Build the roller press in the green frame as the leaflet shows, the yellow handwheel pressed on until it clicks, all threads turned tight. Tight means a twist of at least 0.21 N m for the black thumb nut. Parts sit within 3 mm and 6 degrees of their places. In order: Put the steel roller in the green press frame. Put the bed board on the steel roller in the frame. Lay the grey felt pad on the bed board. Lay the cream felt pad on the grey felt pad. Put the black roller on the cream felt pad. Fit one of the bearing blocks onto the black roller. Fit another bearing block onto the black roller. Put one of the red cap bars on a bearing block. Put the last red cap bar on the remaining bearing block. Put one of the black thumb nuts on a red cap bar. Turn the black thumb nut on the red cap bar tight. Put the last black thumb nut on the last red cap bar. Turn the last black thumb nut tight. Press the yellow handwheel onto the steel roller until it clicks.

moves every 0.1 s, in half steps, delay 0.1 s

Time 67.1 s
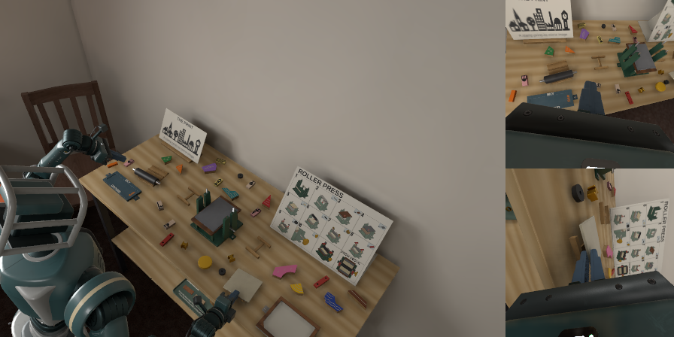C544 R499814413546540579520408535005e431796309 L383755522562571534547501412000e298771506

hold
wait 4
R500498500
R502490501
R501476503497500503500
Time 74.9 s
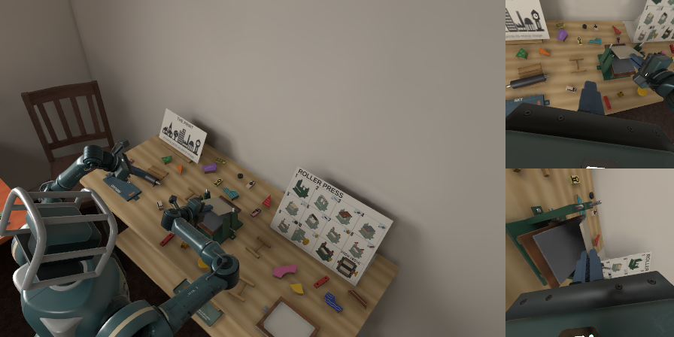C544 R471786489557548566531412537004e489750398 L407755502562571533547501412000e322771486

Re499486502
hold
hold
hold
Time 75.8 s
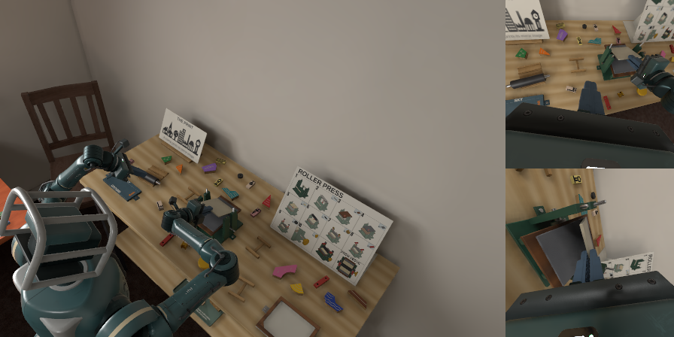C544 R470788490557548566532412536004e488746399 L407755502562571534547501412000e322771486

hold
hold
R500502500
R499508497
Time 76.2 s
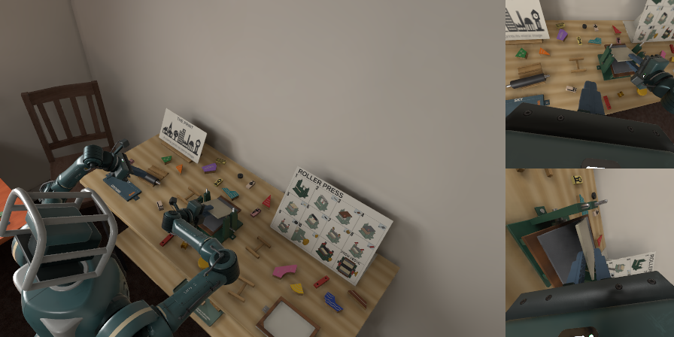C544 R470788490557549567532413536018e488745399 L407755502562571533547501412000e322771486

R496516494
R494524493
R494530493
R494526493
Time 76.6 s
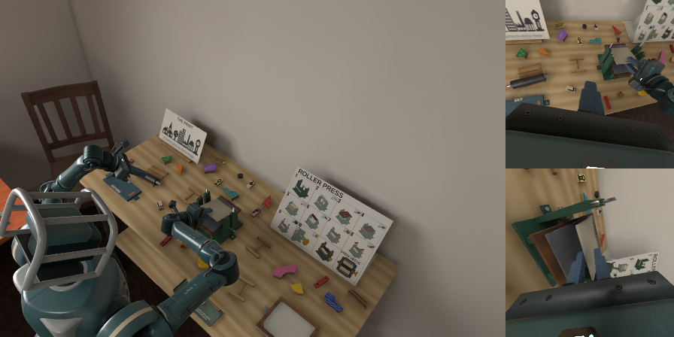C544 R469793488557549567532413536018e488747399 L407755502562571533547501412000e322771486

R494522493e497498503
R491514490e496484505
R490502488e496482505
R489496485
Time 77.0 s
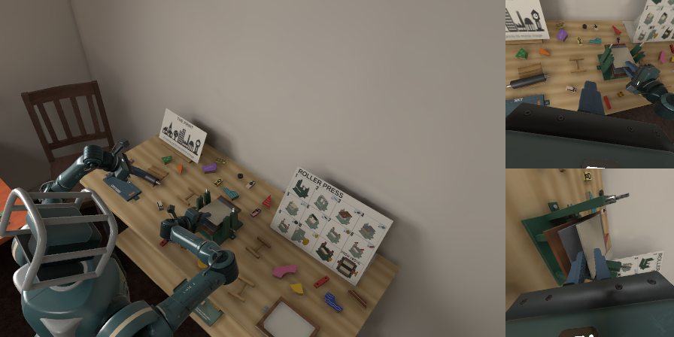C544 R468797486557549567532413536018e488747400 L407756502562571533547501412000e322771486

R489492485
R487482484
R483472483
R486476486
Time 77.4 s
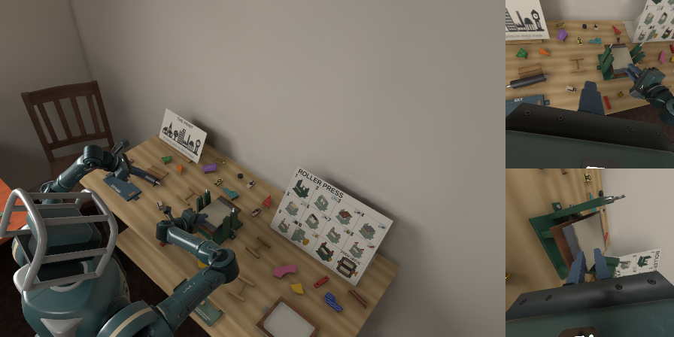C544 R465794483556549567532413536018e488745400 L407755502562571533547501412000e322771486

R493484491
R498492495
R499496497
hold
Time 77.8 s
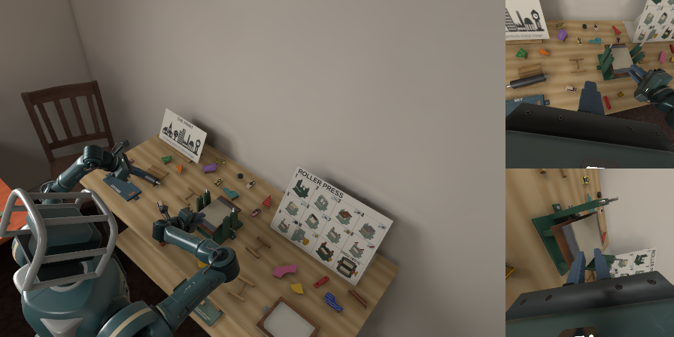C544 R463790481556549567532413536018e488743399 L407755502562571533547501412000e322771486

hold
hold
R505496493501502503500 L497504507501504503500
R510490485502504507500 L494512515502508507500
R522484470505508515500 L491522529502514511500
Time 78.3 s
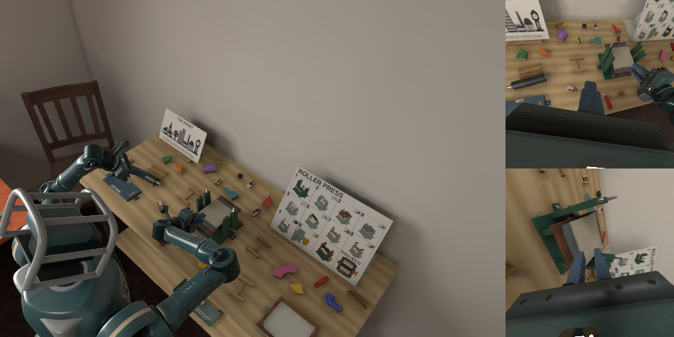C544 R464790480556549566534413536018e489743399 L407756503561572532545502411000e322771486

R532478455508512523500 L487532544504520517500
R545470438512518530500 L482542559504526523500
R552464426512520537500 L475550570506532528500
R555462423513522539500 L473554575507536531500
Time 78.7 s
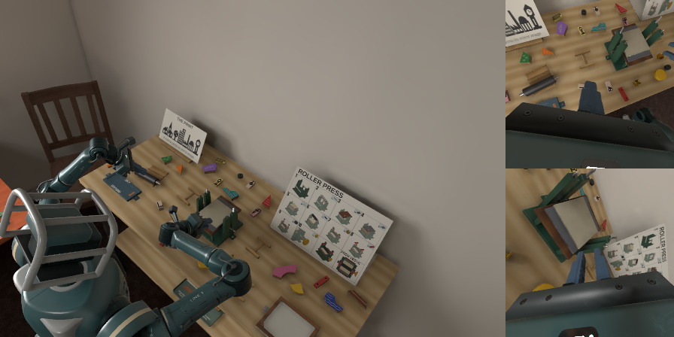C544 R472784468553555564554419525018e498742388 L403764514555580524528510405000e319771485

R556462421515522540500 L473556577507538531514
R556462421515522540500e544498384 L472556579507538531500
R557462419513522539500e533494380 L471556581509536533538
R556462421513522539500e521494377 L471556581509536533500
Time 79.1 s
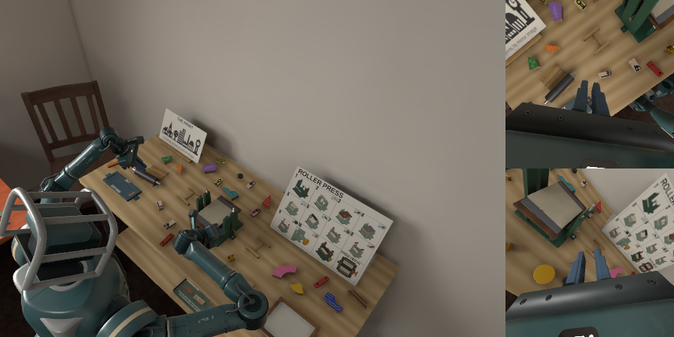C544 R484775451545563563578438506018e509742364 L397777532540590515497517402014e322768487

R556462421513522539500 L473556582507538531532
R555458423515522540500 L473554582507538531500
R555458423515522540500 L472552579509536531500
R555460423513522539500 L475554570508530529500
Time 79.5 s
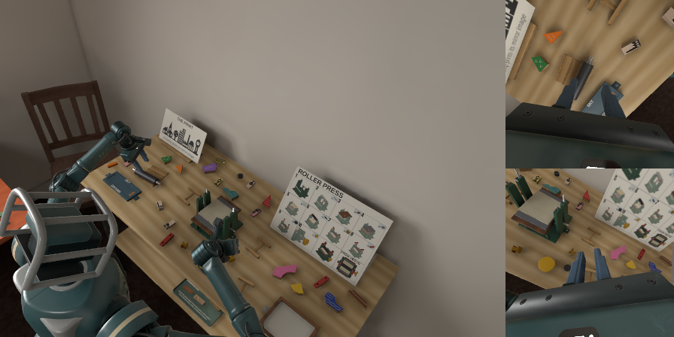C544 R496766433535569563593465486018e512741336 L390789549521597510465517408050e332765491

R554462426512522537500 L482556559507526522500
R546466436511518532500 L491556541506516513500
R536474450509514527500 L498552523503508508500
R526482467506510517500 L501538509
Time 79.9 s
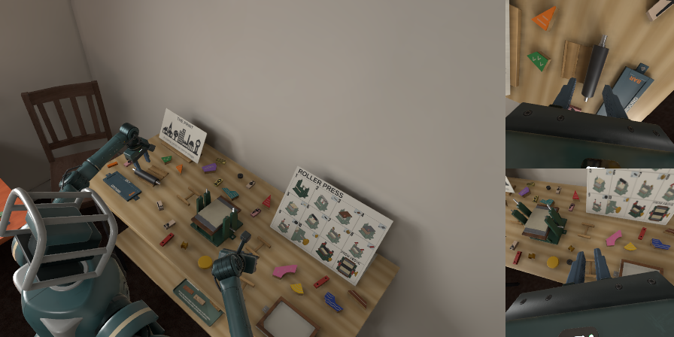C544 R507758417526571566595493470018e506742312 L387802560508599511448514416050e341762493

R515490482503506510500 L503522503
R505496491500504504500 L501512503
R504498495
L500502500502500501500
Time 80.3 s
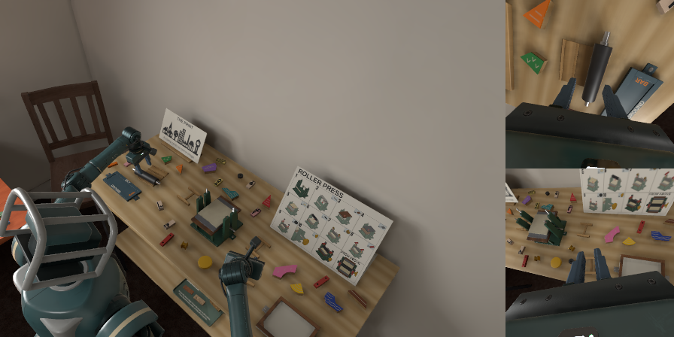C544 R510756413524571566594500466018e503742307 L387806561508599511447513416050e343764493

hold
hold
hold
L501506496
L501516492
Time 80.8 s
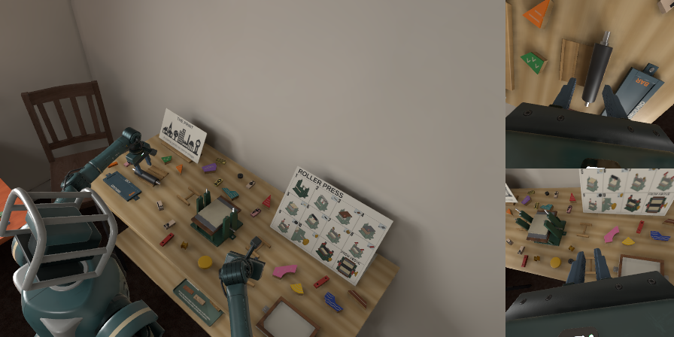C544 R510756413524571566594500466018e503742306 L387807561507599512447514416050e342764493

L501528492
L501536492500502500500
L502540494
L503538499
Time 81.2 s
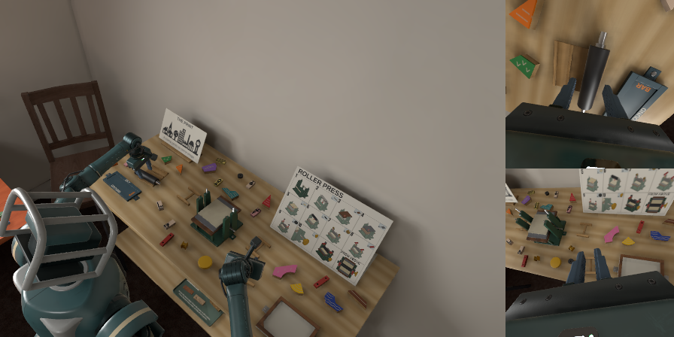C544 R510756413524571566594500466018e503742307 L387813559507599512446514417050e341767492

L504530501
L501522503
L501510503
hold
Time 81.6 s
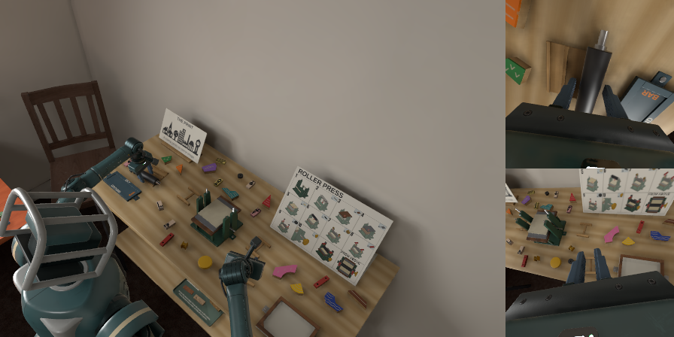C544 R510756413524571566594500466018e503742307 L388819560507599512446514417050e341769491

L500500500
hold
L500500500500500500460
L500500500500500500460
L500500500500500500460
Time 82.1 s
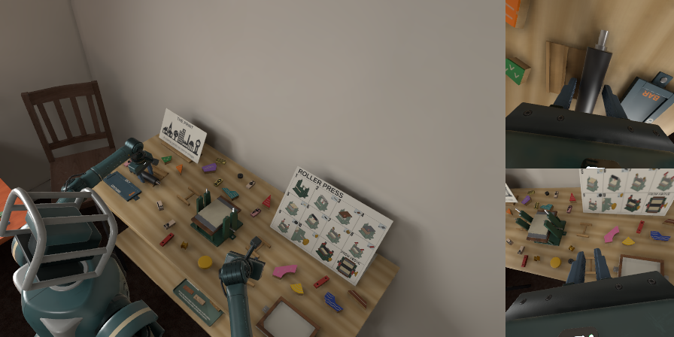C544 R510756413524571566594500466018e503742307 L388819560507599512446514417044e342769491

L500500500500500500460
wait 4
L500498500
L500490500
L500478500
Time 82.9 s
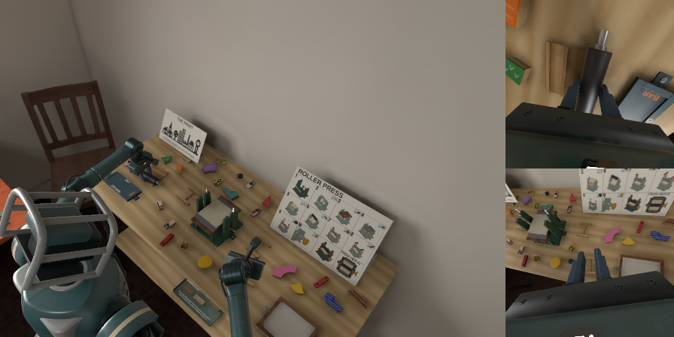C544 R510756413524571566594500466018e503742307 L388819560507599512446514417035e342769491

L503456499
L505440498
L512430492
L522424483501502498500e509486505
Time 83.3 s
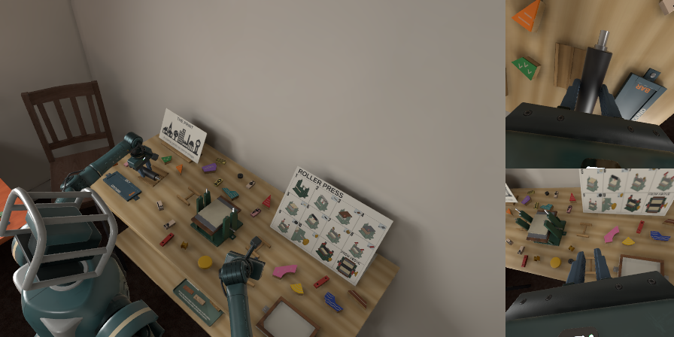C544 R510756413524571566594500466018e503742307 L389810559507599512446514417035e341767492

L534418472e515486506
L544414468500502500500e521472508
L548412465500502500500e527470508
L551416462500504500500
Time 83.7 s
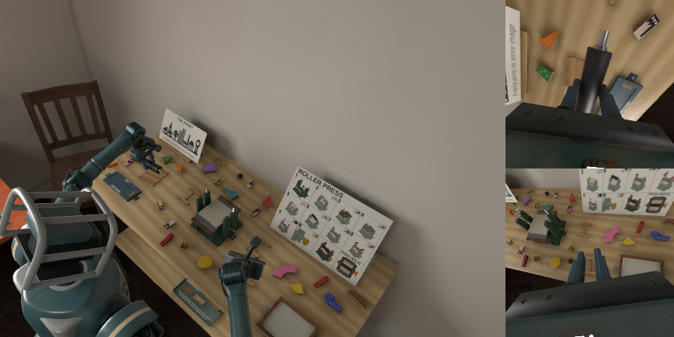C544 R510756413524571566594500466018e503742307 L397792553508599512445514418035e344762493

L556426459e532466506
L562438455500502500500e526458506
L569452449501504498500e524460505
L575464445e525458503
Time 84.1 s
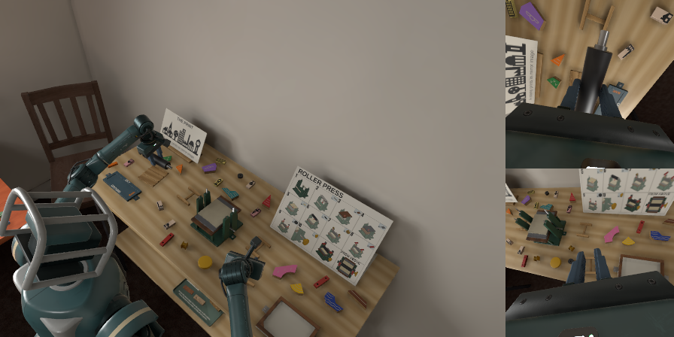C544 R510756413524571566594500466018e503742306 L410777544508599512444515419035e351754495

L580476441500504500500e532462500
L583484440500504500500e540472496
L586492439501504498500e545482494
L584496438501504498500
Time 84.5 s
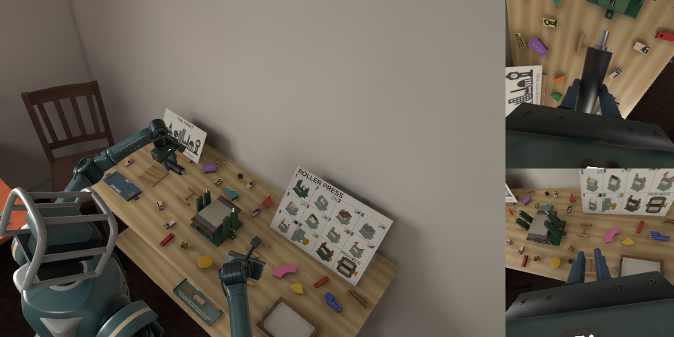C544 R510756413524571566594500466018e503742307 L428773531509599513441515420035e358747495

L584500438500504500500
L586504439500504500500
L586506439501504498500
L584508438501504498500
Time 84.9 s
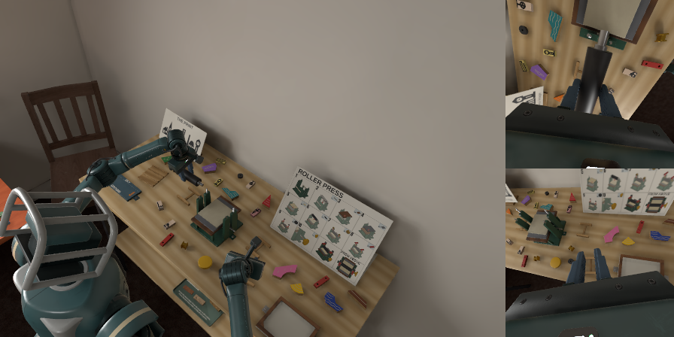C544 R510756413524571566594500466018e503742307 L447774517510599512439516422035e371745492

R498500499 L584506438501504498500
L583506440501504498500
L580506443503504499500
L575508445502504501500
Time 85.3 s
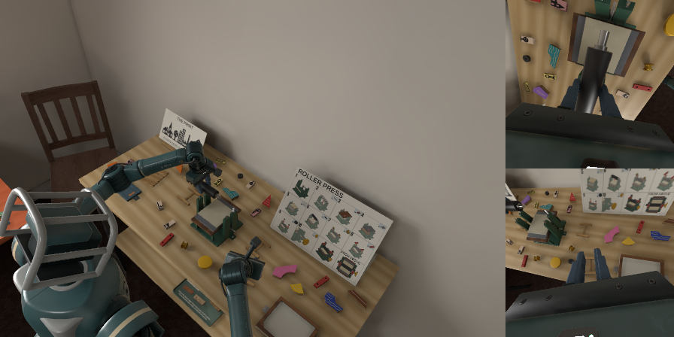C544 R510756413524571566594500466018e503742307 L465776504511599513437517424035e387744485

L554516459500504500500
L533524476
L514526491
L503518497
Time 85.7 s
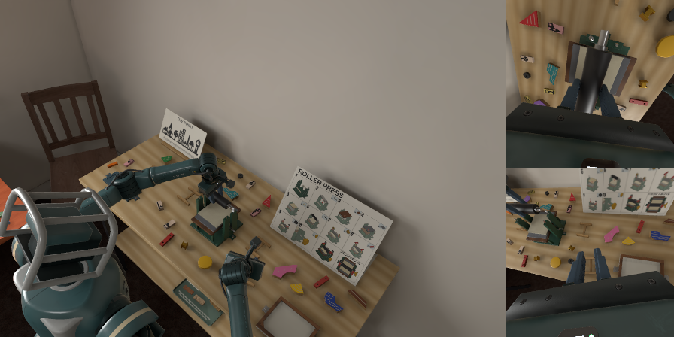C544 R510756413524571566594500466018e503742307 L476781496511599513435517426035e397744478

L500508500
L498502499
hold
hold
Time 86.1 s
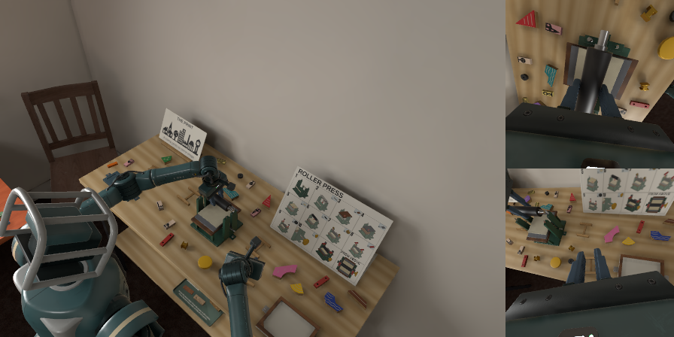C544 R510756413524571566594500466018e503742307 L476783496511599513435517426035e398746478

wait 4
L501494498
hold
hold
hold
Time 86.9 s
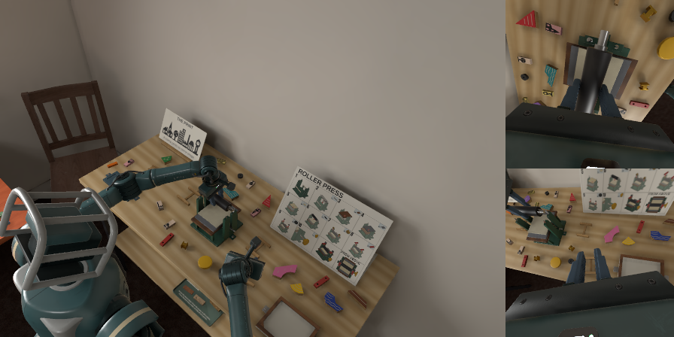C544 R510756413524571566594500466018e503742306 L476783495511599513435517426035e398746478

L497508501
L495518502503500499500
L495530502
L496536500
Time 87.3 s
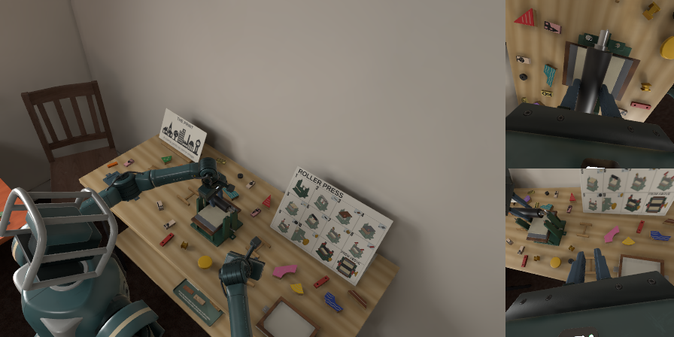C544 R510756413524571566594500466018e503742306 L475786496512598514435518426035e397747478

L497534501
L499528502
L500528500
L500530500
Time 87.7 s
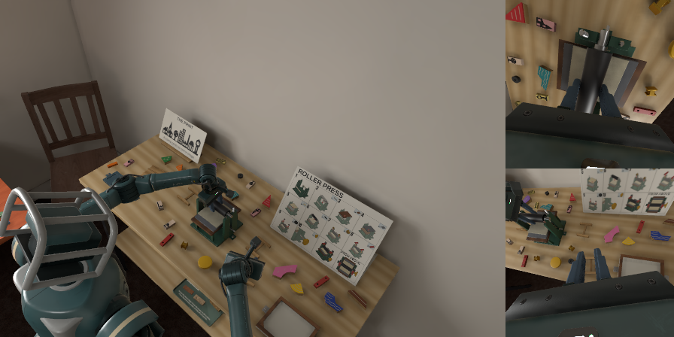C544 R510756413524571566594500466018e503742306 L475794496512598514435518426035e395751479

L500526500
L500518500e501520496
L500506500e499512497
hold
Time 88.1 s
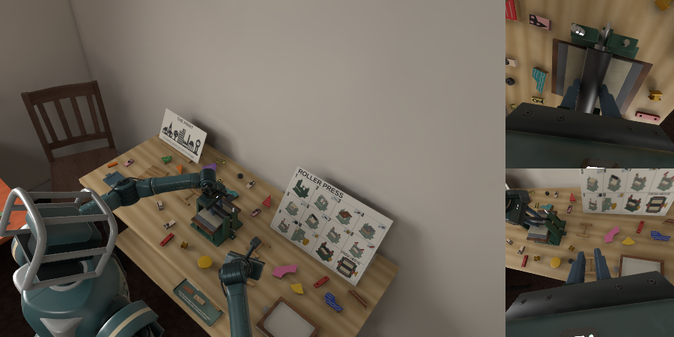C544 R510756413524571566594500466018e503742306 L475799496512598514435518426035e395755479

hold
hold
L500498500500500500512
hold
hold
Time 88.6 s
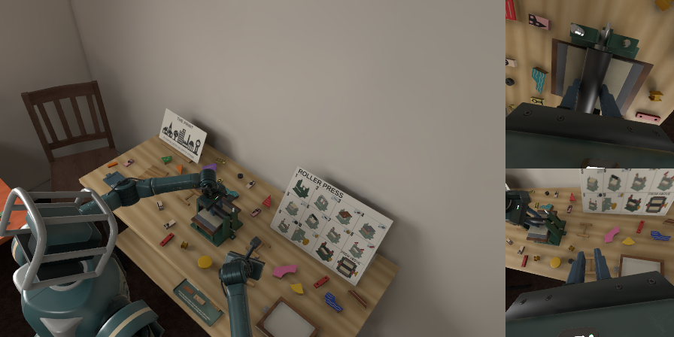C544 R510756413524571566594500466018e503742306 L475799496512598514435518426041e395756479

hold
hold
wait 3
L500502500
hold
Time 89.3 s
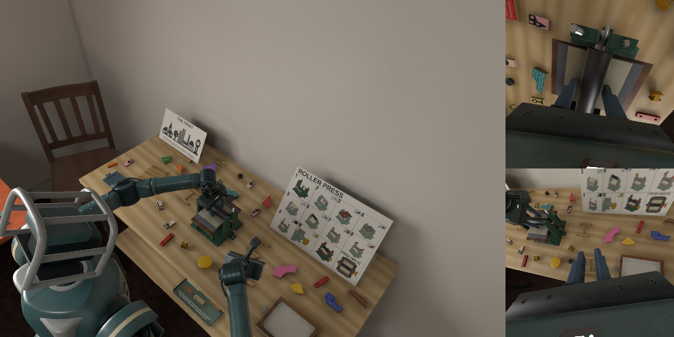C544 R510756413524571566594500466018e503742306 L475799496512598514435518426047e395756479

hold
hold
R494504504 L500492500
R483510511499500502500 L500478500
R468518522495500502500 L500458500
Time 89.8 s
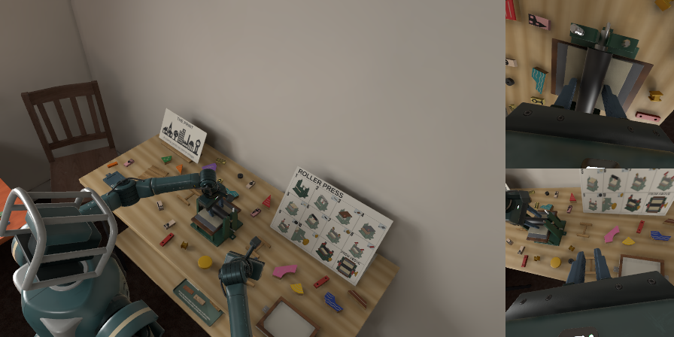C544 R510757414524571566594500466018e503742307 L475799496512598514435518426047e395755479

R454526531493500502500 L498442499
R437536542492500503500e524492565 L489434500499496497500
R425542550490502505500 L476434501497488492500
R422544553488502504500 L454444504493478484500
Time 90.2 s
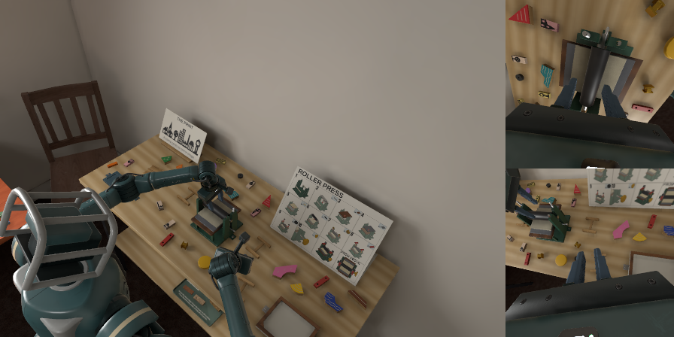C544 R500762421522575563594501466018e508741317 L474787496512598514436518425047e395750480

R419546555490500505503 L433456507492470477500
R419546555490500503500 L418466507491464473500
R419546555488500504509 L412468505490460470500
R419546555490500505500e492500617 L412468507490460470500
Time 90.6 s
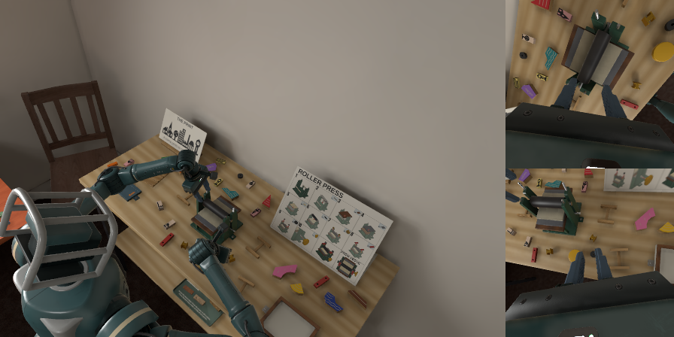C544 R482773433521580556594500465021e512741341 L461776497526596513457523412047e377752490

R420546553490500505509 L412468507489460472500
R422544553490500505500 L412466507487460472500
R422546553490502505504 L411466509488460470500
R420544553490502503500 L411468509488460470500
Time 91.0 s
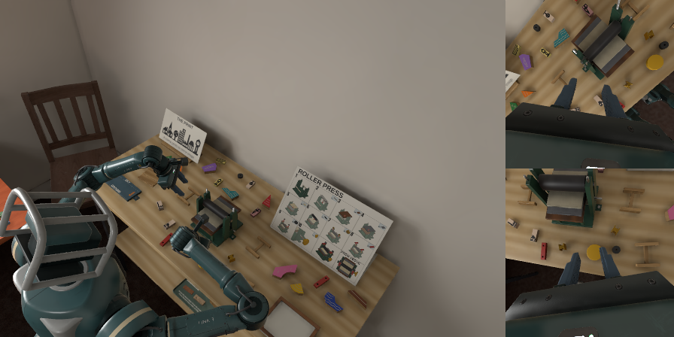C544 R464783445518585549593501465036e508743367 L441768499543589516491522403047e353757494

R422544552490500503500 L411468509489460472500e392512486
R432548549490500503500 L411466509489460472500
R443550542492500503500 L415466508489464472500
R462550532 L428470509492468476500
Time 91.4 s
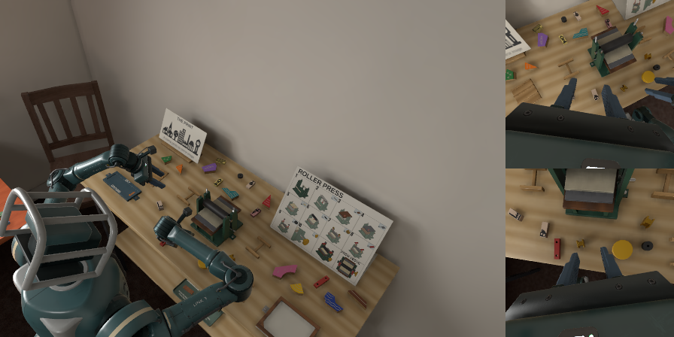C544 R447793457517589542593500463040e498747388 L421761501556579525526512404047e328759492

R481550523497500501500 L441478508495474481500
R495538513 L462486505496484488500
R500524506 L478492502497490492500
R501512503 L491496501
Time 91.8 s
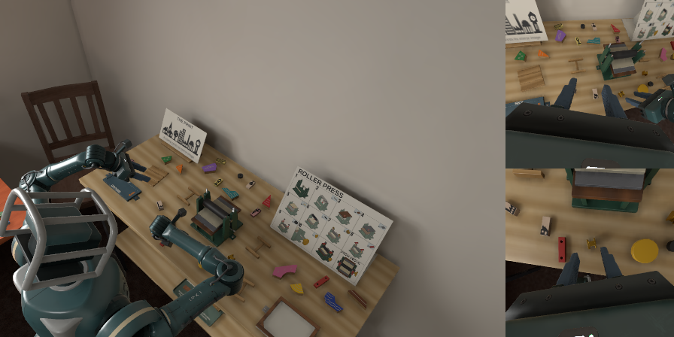C544 R442804462516591539593500463040e492753394 L408756502562571533545502411047e310755485

L495498502
L499500502500498500500
R500500500 L500500500
hold
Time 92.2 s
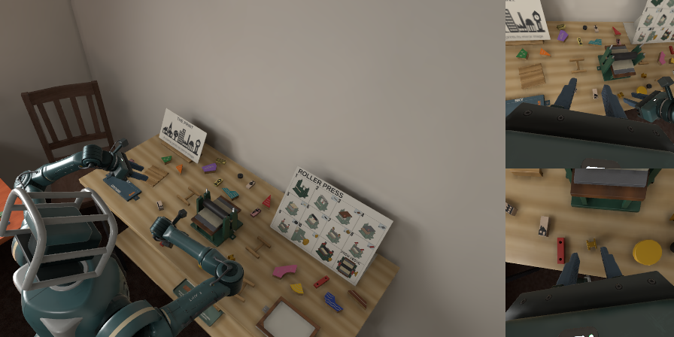C544 R442805463516591539593500463040e492754394 L407755503562571534548500412047e308754483

hold
hold
R503510503
R506520507e501506498
R508530512500498500500e501508498
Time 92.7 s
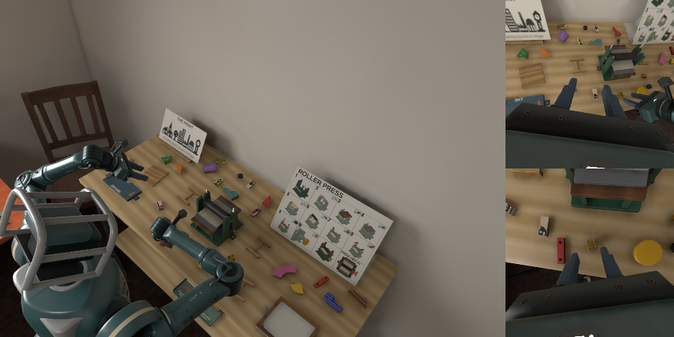C544 R442806463516591539593500463040e492754394 L407755502562571534548500412047e308754484

R511538515
R509540516
R507536516502500501500
R504528512
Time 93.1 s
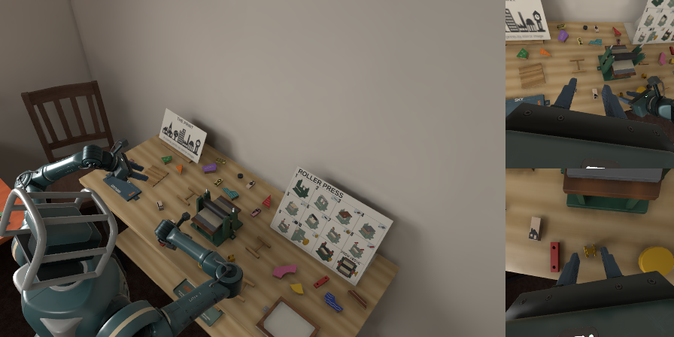C544 R444814466515591539593500464040e491757394 L407755502562571534548500412047e308754484

R505522510
R502512505
hold
hold
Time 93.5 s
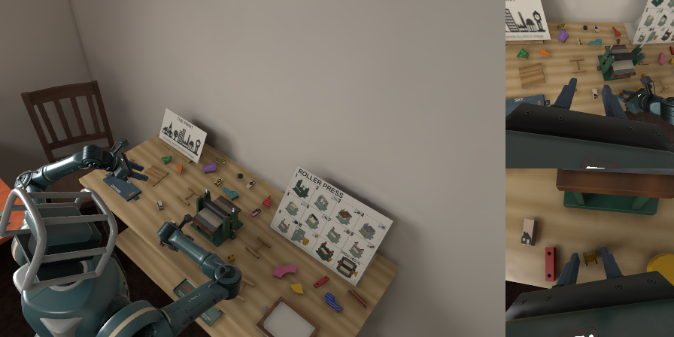C544 R445819468515591540593500464040e491760395 L407755502562571534548500412047e308754484

R500500500500500500460
hold
hold
hold
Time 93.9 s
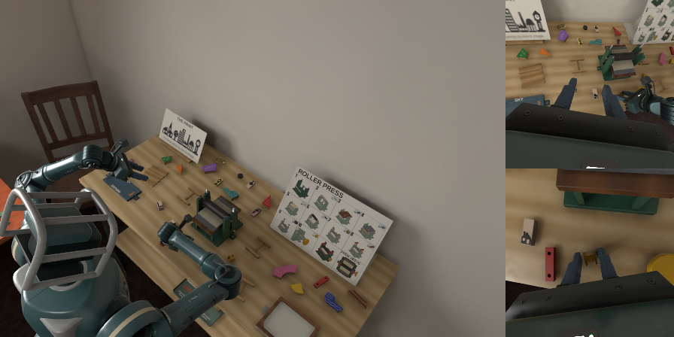C544 R445819468515590540593500464026e491760395 L407755502562571534548500412047e308754484

hold
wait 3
R500498500
R500488500
R500476500
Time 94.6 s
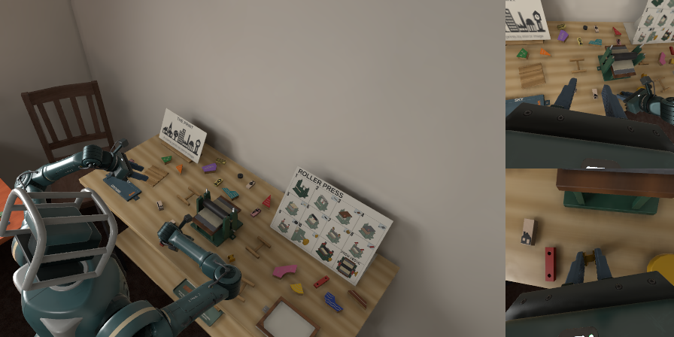C544 R445819468515591540593500464020e491760395 L407755502562571534548500412047e308754484

R504456501
R507438503500502500500
R515418506500504500500
R522406509500504500500
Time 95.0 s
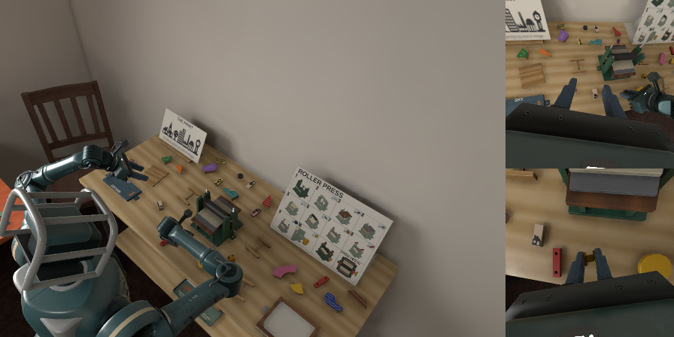C544 R446809469515590540593501464020e492755395 L407755502562571534548500412047e308754484

R526398510500506500500
R532396512500508500500
R544404515500510500500
R557418520500512500500e502452494
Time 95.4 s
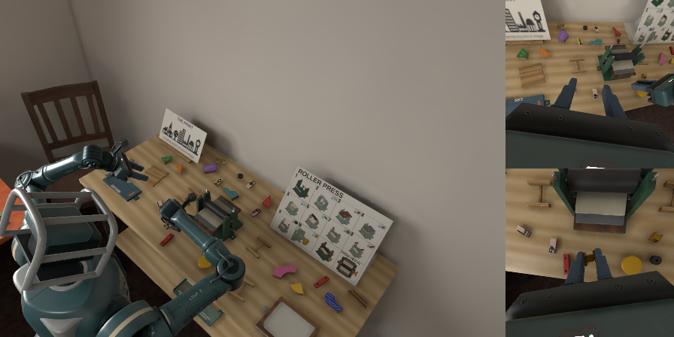C544 R452787470517590539591501459020e493744394 L407755502562571534548500412047e308754484

R577446529500516500500e502466494
R593470536500520500500
R603486538501524498500
R602490537501524498500
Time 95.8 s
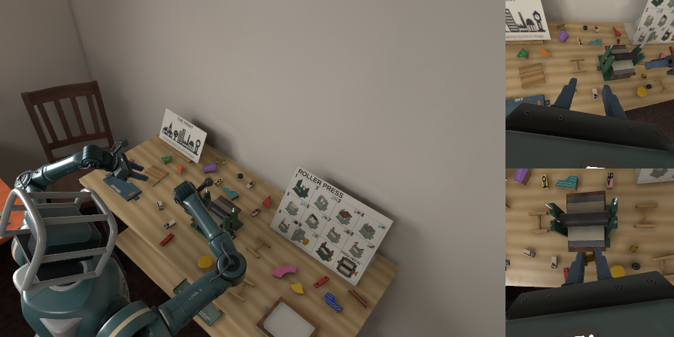C544 R468774476521591536586501449020e494737392 L407755502562571534548500412047e308754484

R586480533503520499500
R569472526503516499500
R543494516
R521524508500504500500
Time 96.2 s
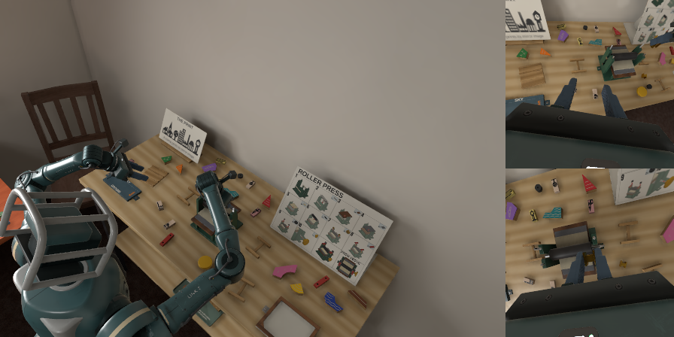C544 R487770483526591533577501436020e492735394 L407755502562571534548500412047e308754484

R507534503
R502526501
R500514500
R500506500
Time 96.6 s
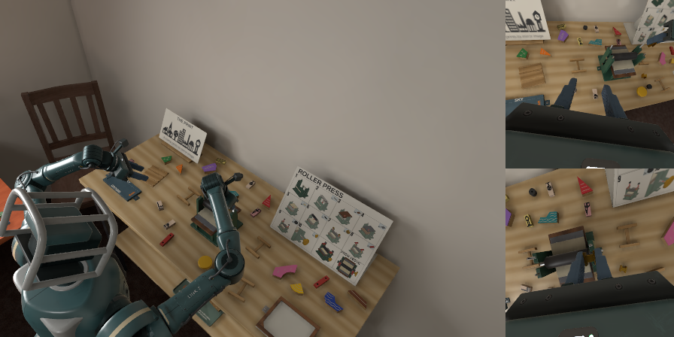C544 R490776484527591532576501435020e493738394 L407755502562571534548500412047e308754484

hold
hold
hold
R502506501501500498500
R502514501
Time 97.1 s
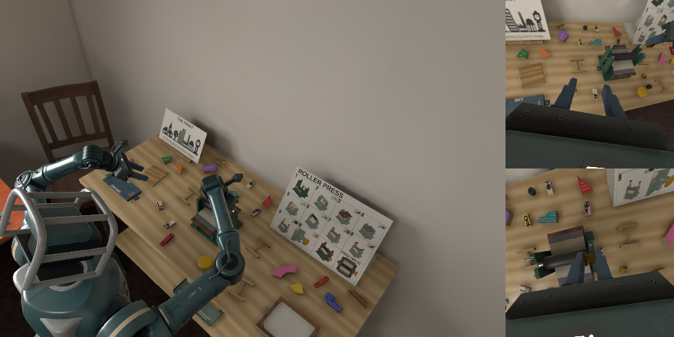C544 R490777484527591533576501435020e493738394 L407755502562571534548500412047e308754484

R503522499
R503526499
R502524501
R500518500
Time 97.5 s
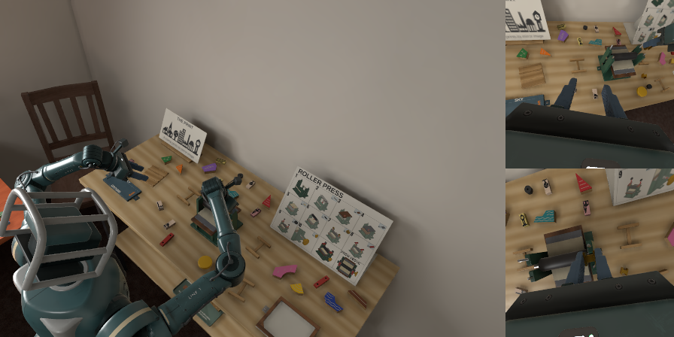C544 R491781484528590533576501435020e493740394 L407755502562571534548500412047e308754484

R500510500
hold
hold
hold
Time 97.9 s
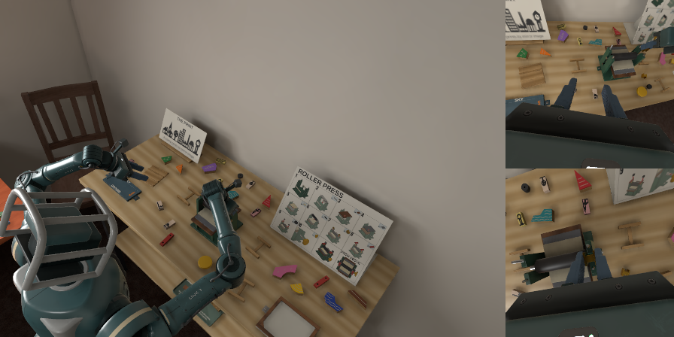C544 R491784484528590533576501435020e493742394 L407755502562571534548500412047e308754484

R498500499
R500504500
R500508500
R500510500
R500510500
R500510500
